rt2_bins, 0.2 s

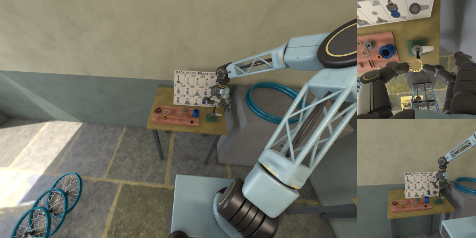R 705 -6 168, 6 -1 -100, -19 -98 0, 31, tips 0 -29 158, 30 100 174, 0 25 160, -30 101 173. Camera 14 209 867, 61 5 -79, 8 -100 0

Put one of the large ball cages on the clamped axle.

0 133 124 115 128 128 129 229 128 128 128 128 128 128 128 128 128 128 128 128
